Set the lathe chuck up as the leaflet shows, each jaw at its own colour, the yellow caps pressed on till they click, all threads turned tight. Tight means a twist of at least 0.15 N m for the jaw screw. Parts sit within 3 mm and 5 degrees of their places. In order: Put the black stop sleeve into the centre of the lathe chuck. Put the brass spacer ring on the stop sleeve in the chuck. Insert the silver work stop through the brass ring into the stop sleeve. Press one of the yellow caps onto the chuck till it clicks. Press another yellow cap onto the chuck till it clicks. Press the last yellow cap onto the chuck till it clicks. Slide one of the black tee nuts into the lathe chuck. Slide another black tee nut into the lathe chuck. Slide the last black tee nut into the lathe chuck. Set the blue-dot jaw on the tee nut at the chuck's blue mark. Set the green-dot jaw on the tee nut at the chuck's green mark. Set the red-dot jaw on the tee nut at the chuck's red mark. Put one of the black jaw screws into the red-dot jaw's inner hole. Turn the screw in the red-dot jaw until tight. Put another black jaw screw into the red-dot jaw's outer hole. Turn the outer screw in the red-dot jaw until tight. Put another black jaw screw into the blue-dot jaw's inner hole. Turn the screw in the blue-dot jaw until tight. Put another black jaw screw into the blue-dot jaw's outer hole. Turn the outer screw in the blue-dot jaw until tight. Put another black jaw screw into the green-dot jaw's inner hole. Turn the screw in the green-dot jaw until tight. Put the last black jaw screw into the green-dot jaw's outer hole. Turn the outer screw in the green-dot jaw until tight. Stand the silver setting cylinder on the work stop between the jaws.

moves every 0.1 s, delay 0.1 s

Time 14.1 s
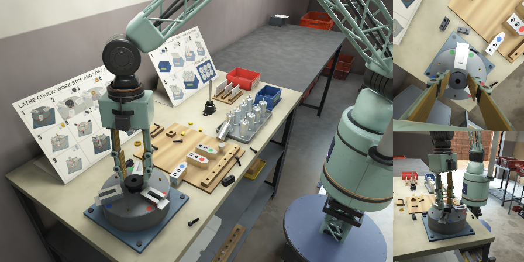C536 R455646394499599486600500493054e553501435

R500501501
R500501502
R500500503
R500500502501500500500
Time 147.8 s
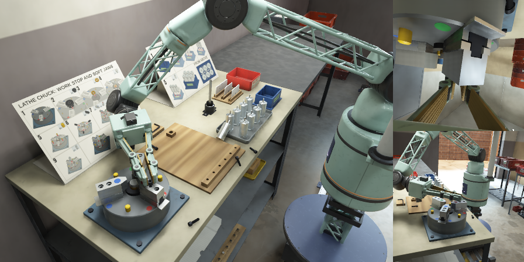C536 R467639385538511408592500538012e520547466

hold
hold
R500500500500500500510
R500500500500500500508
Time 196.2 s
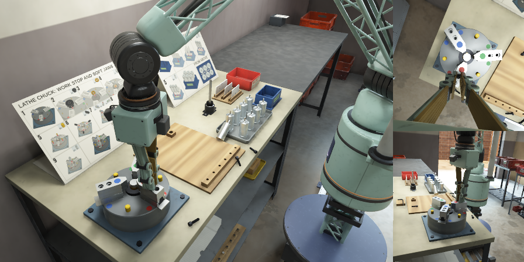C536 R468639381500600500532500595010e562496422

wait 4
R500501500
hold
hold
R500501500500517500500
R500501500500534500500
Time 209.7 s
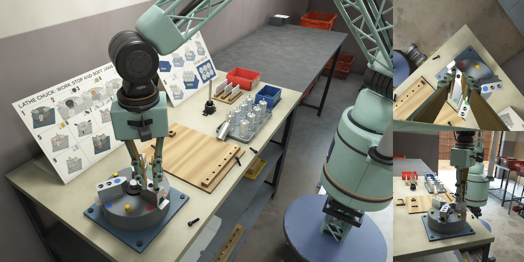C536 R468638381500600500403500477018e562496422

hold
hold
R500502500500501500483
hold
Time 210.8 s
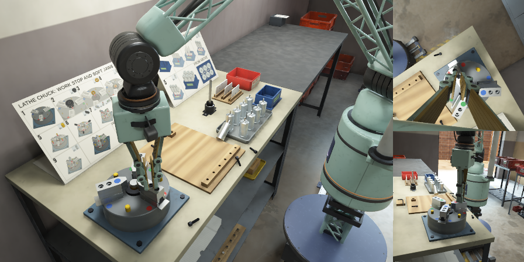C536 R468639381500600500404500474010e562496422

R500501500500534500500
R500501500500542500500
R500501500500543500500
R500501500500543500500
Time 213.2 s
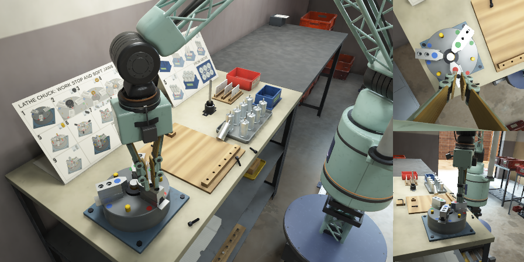C536 R468639381500600500593500536011e562496422

R500501500500515500500
R500501500500525500500
R500501500500535500500
R500501500500541500500
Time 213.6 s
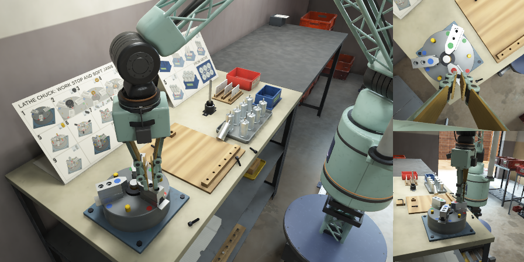C536 R468639381500600500600500507011e562496422

R500501500500542500500
R500501500500542500500
R500501500500533500500
R500501500500522500500
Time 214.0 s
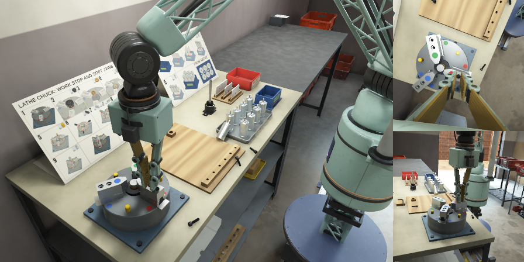C536 R468639381500600500586500449012e562496422

R500501500500515500500
R500501500500514500500
R500501500500514500500
R500501500500514500500
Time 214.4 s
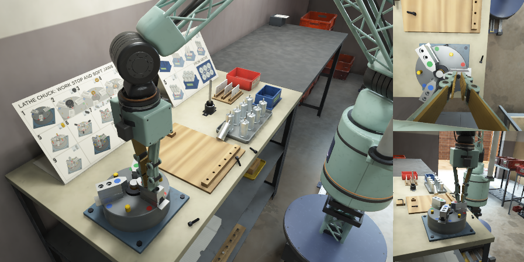C536 R468639381500600500572500430011e562496422

R500501500500513500500
R500501500500512500500
R500501500500508500500
hold
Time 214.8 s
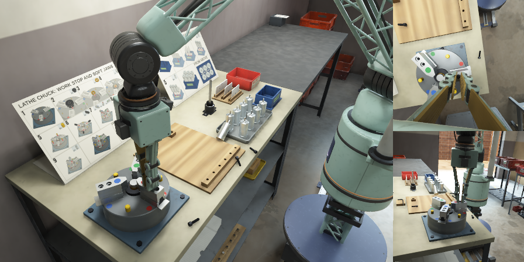C536 R468639381500600500558500418010e562496423

hold
R500501500500500500510
R500501500500500500507
hold
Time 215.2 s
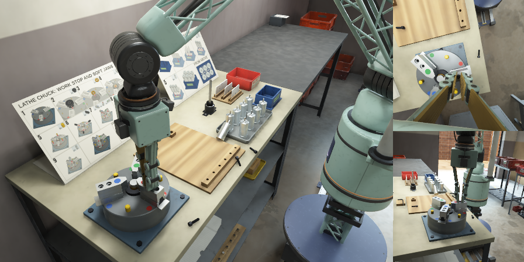C536 R468639381500600500556500417012e562496422

hold
hold
R500500500
R500499500500497500500
R500499500500482500500
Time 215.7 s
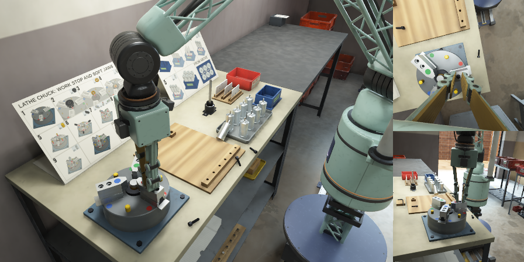C536 R468639381500600500557500418018e562496423

R500499500500467500500
R499499500500459500500
R500499500500458500500
R500500500500458500500
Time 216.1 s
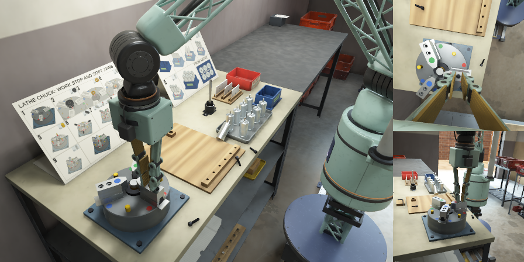C536 R468638381500600500591500459018e562496423

R500500500500459500500
R500500500500459500500
R500500500500459500500
R500500500500458500500
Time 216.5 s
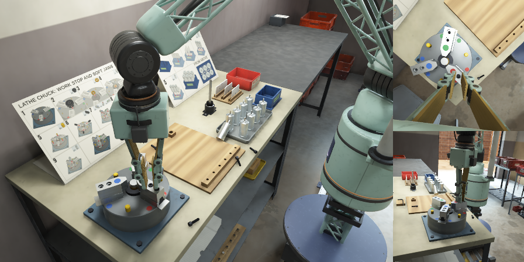C536 R468638381500600500598500518018e562495423

R500500500500458500500
R500500500500458500500
R500500500500459500500
R500500500500459500500
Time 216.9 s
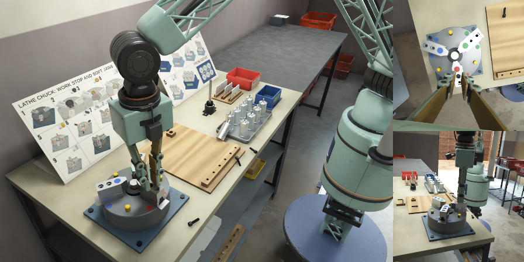C536 R468638381500600500570500572018e562495423

R500500500500458500500
R500500500500459500500
R500500500500459500500
R500500500500458500500
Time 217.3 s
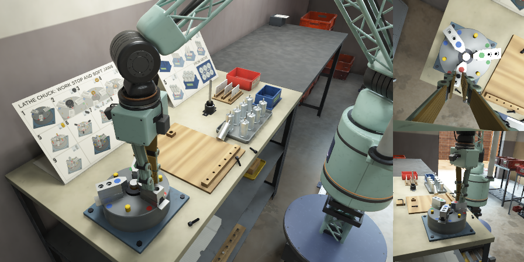C536 R468638381500600500516500599018e562495423

R500500500500458500500
R500500500500458500500
R500500500500459500500
R499500500500459500500
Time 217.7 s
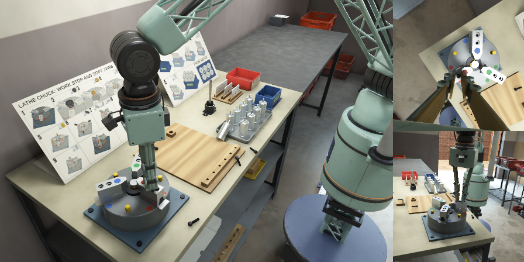C536 R468638381500600500457500590018e562495423

R499500500500458500500
R500500500500458500500
R501500500500459500500
R500500500500459500500
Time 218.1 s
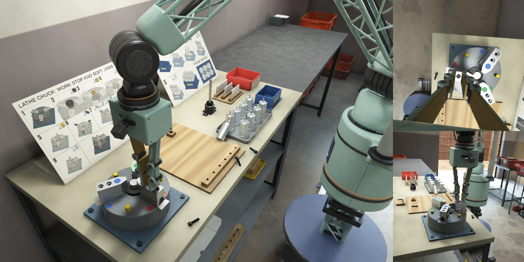C536 R468638381500600500413500549018e562496423

R500500500500459500500
R500500500500458500500
R500500500500458500500
R500501500500466500500
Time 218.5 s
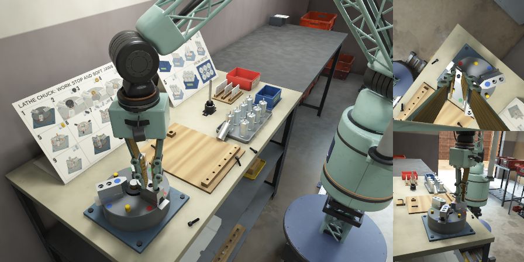C536 R468638381500600500401500490018e562496423

R500503500500482500500
hold
R500502500
R500502500500501500483
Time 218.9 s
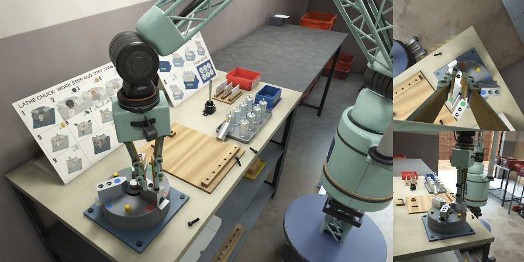C536 R468639381500600500404500474018e562496422

hold
hold
hold
hold
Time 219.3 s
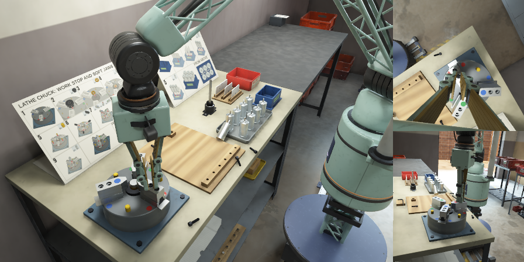C536 R468639381500600500403500474011e562496422

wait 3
R500501500500517500500
R500501500500534500500
R500501500500542500500
R500501500500543500500
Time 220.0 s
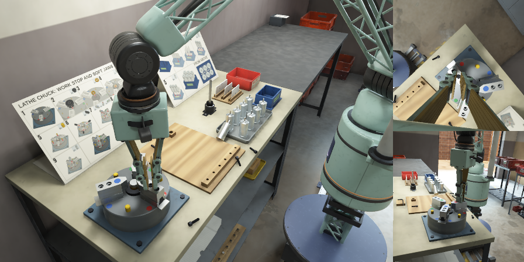C536 R468639381500600500400500504011e562496422

R500500500500489500500
hold
hold
R500500500500495500500
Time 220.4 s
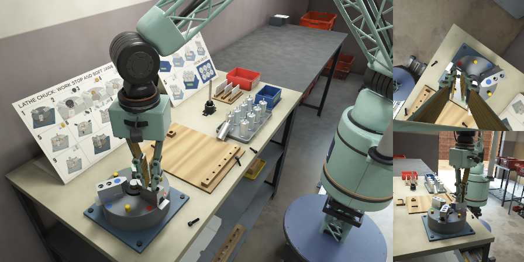C536 R468639381500600500400500502011e562496422

hold
hold
R500501500
R500501500500504500500
R500501500500515500500
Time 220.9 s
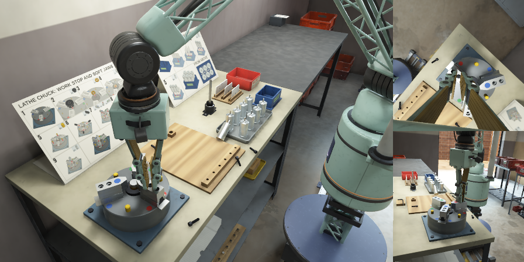C536 R468639381500600500400500502011e562496423

R500501500500522500500
R500501500500516500500
hold
hold
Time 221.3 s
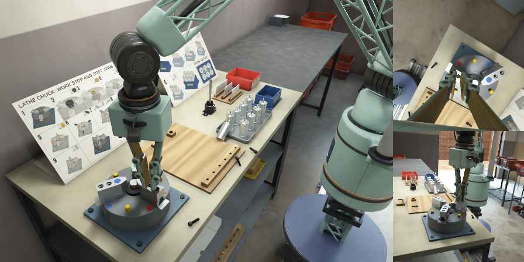C536 R468639381500600500403500522011e562496423

R500501500500501500510
R500501500500501500506
hold
hold
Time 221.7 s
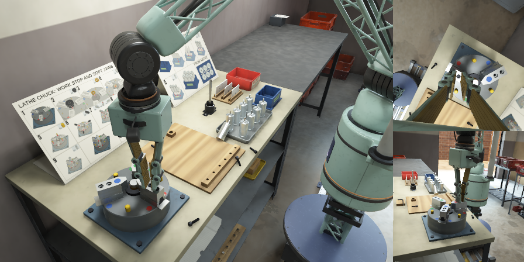C536 R468639381500600500403500523019e562496423

hold
hold
R499495505500504500500
R499489513500510500505
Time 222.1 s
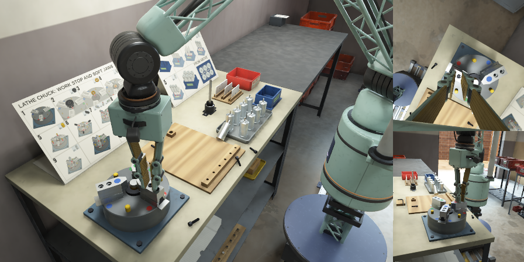C536 R468638382500600500403500525018e562495423

R498490528500521500500
R498496541500531500500
R498501548500537499500
R498499549500538500500
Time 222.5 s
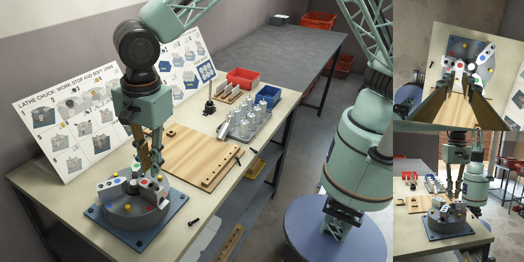C536 R467636397500600500421500561023e563491432

R498499549500538500500
R497500549501537500500
R497500549501537499500
R497500549501538499500
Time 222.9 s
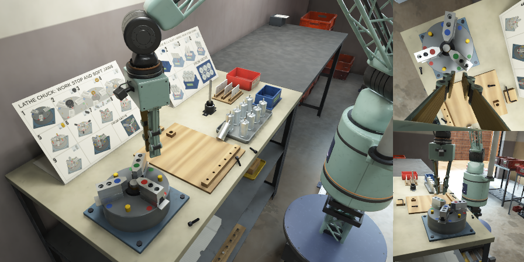C536 R466636417500600499465501594023e563488443

R498501549501538499500
R498504547501537500500
R498511544502538500500
R498518541502538500500
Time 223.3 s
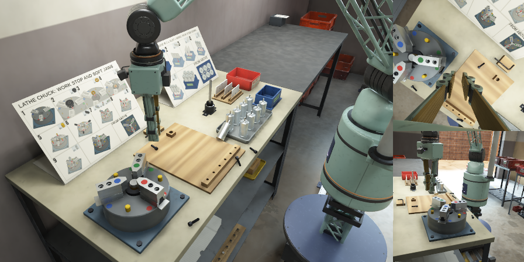C536 R465637437500600499520501598023e562487453

R498527537501537499500
R498531533501536500500
R498535528501532500500
R499536521501526500500
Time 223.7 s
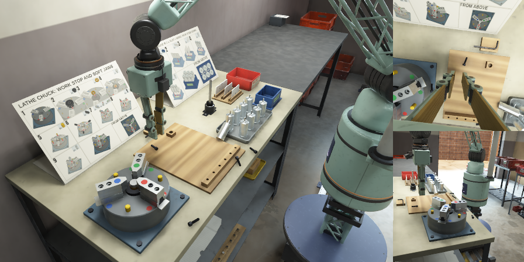C536 R465650451501600499566500575023e556492460

R499530513501515501500
R500520504501505501500
R501508500
R500503500
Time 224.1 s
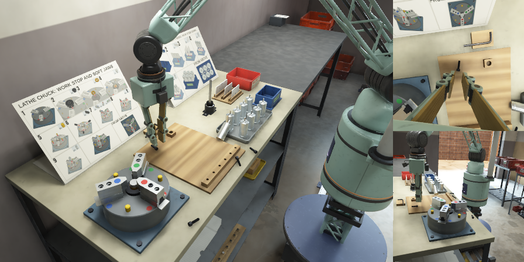C536 R464659454500600499576500565023e552496462

hold
R500500499
hold
hold
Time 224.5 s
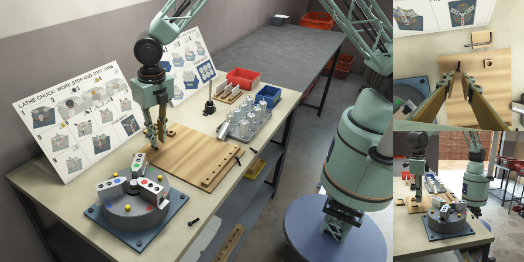C536 R464659454500600500575500566023e552496461

R499508500
R498515500
R497519500
R498516500
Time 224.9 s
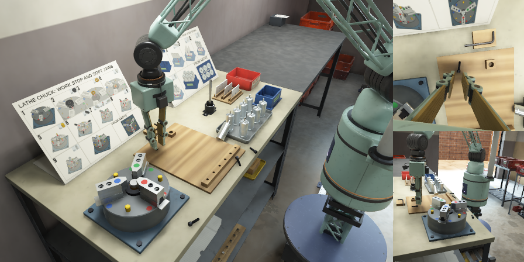C536 R464664454501600500575500566023e549499461

R499513500
R500510500
R501506500
R501503500501499501478
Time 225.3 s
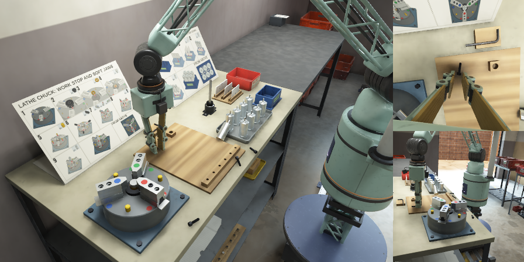C536 R464669454500600500575500566023e547501461

hold
R500499500500500500500
hold
R499500500
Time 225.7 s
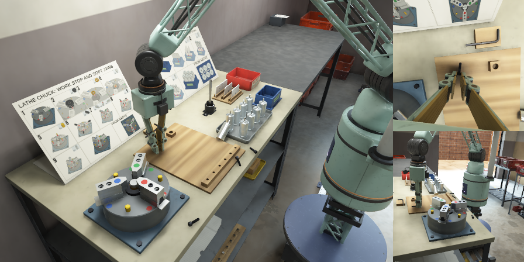C536 R464669454500600500575500566012e548501461

hold
R500499500
R501488499
R501476498499501499500
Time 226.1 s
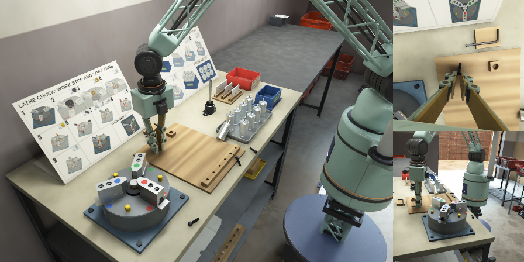C536 R464667454500600500575500566012e548500461

R501461492493504494500
R502451484487507489500
R503444476480509484500
R503442470474511482500
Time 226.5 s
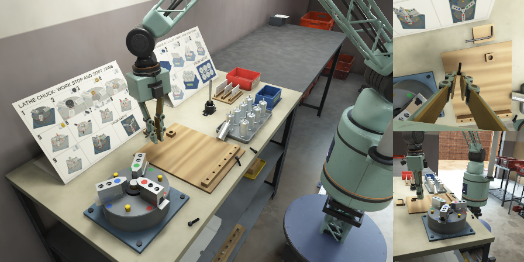C536 R465648448510599486581500559012e552496465

R504447461469512481500
R505455453466513481500
R506469444465513482500
R506481438464513483500
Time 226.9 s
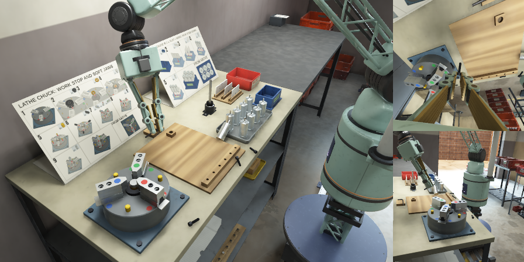C536 R467629429526581447590500544012e547501472

R506491434464513486500
R506497433465513488500
R507499434466514491500
R506500436467514492500
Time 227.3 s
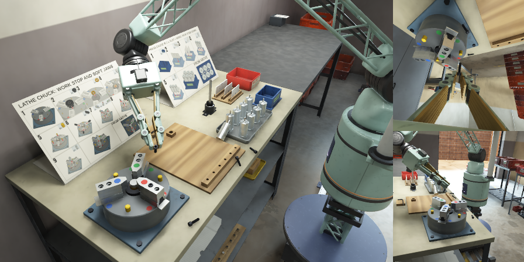C536 R470627401525545414596500528012e539512473

R505502444471512494500
R504507455476509496500
R503512474485506497500
R501515490493503498500
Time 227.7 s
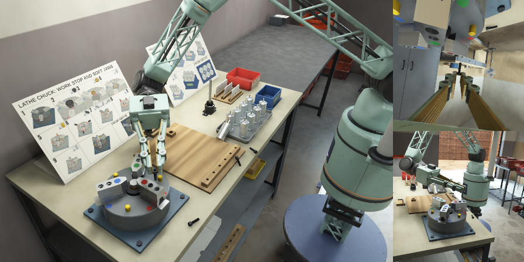C536 R472628383515516402599500516012e533521468

R500511499
hold
R500501500500500501500
hold
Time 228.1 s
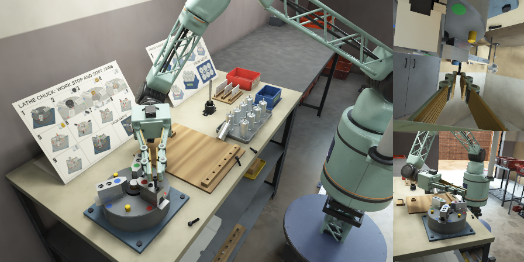C536 R472632382514512402599500514012e529527467

hold
hold
R500501500
R500502500
R500503500
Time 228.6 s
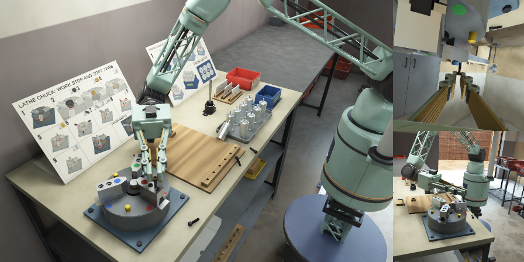C536 R472632382514512402599501514012e529527467

R500504500
R500505500
R500505500
R500505500
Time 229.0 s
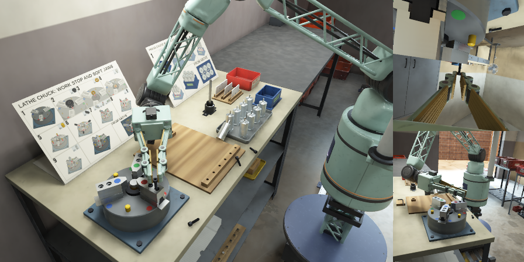C536 R472634382514512402599500514012e529528467

R500505500
R500505500
R500504500
R500505500
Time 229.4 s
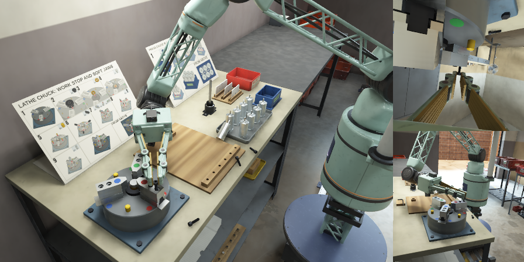C536 R472636382514512402599500514012e528530467

R500505500
R500505500
R500505500
R500504500
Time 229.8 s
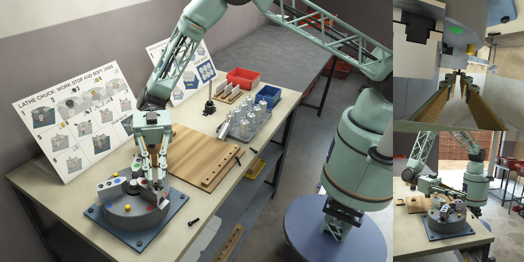C536 R472638382514512402599501514012e527531467

hold
hold
hold
R500500500500500500510
R500500500500500500508
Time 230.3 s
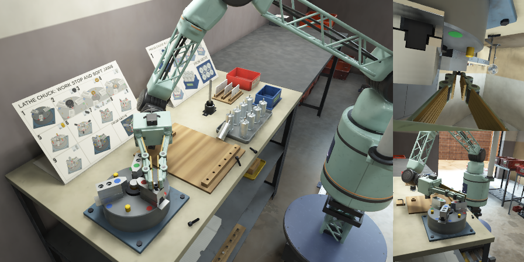C536 R472639382514512402599500514012e527532467

hold
hold
hold
hold
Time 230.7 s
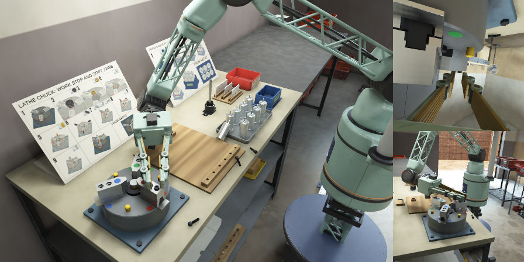C536 R472639382514512402599500514022e527532467

hold
hold
hold
R500493500503495500500
R501486499508488501500
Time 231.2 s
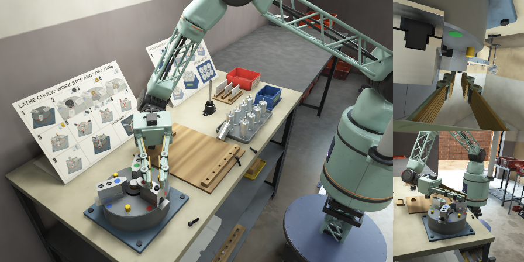C536 R472638382516513402599500516020e527531467

R501485499514479504500
R501490499518473507500
R500493499520469509497
R502493498520468512500
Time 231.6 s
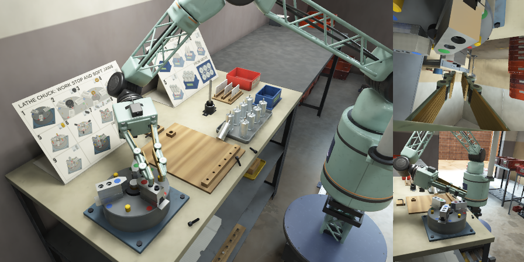C536 R472633382546537419587501549020e528531459

R501493498519467514500
R501493499517466516500
R501494498515466518500
R502494497512465520500
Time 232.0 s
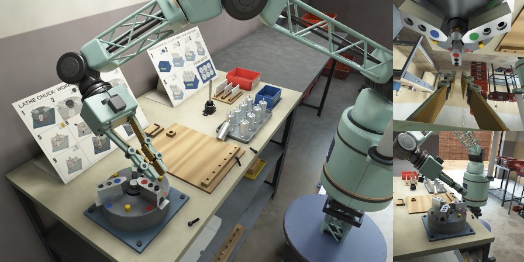C536 R472630382563565458555500584017e528536440

R502496495510465522500
R501499494508465523500
R501501493506465524500
R500503494504465525500
